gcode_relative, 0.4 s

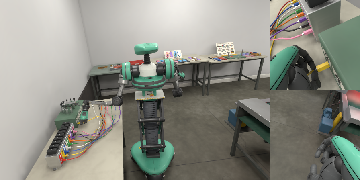R 376 -406 1034, 32 9 -94, -6 -99 -12, 7, tips 18 31 106, 18 63 108, 6 43 74, -10 40 66, -22 39 60. L -149 708 844, 7 33 -94, 99 10 11, 0, tips 18 -39 105, 19 -58 107, 7 -44 68, -10 -42 60, -22 -40 55. Base. Camera -1492 62 1766, 91 5 -40, 1 -100 -9

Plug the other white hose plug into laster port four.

T1 G91 G1 X0.0 Y0.0 Z0.0 A0.0 B0.0 C0.0 S7.5
T2 G91 G1 X0.0 Y0.0 Z0.0 A0.0 B0.0 C0.0 S8.3
T2 M100 (thumb) 0.1 3.0 -0.8
T2 M100 (index) -0.1 -2.8 0.6
T2 M100 (middle) 0.0 0.2 4.7
T2 M100 (ring) 0.1 1.2 4.2
T2 M100 (little) 1.1 0.9 2.4
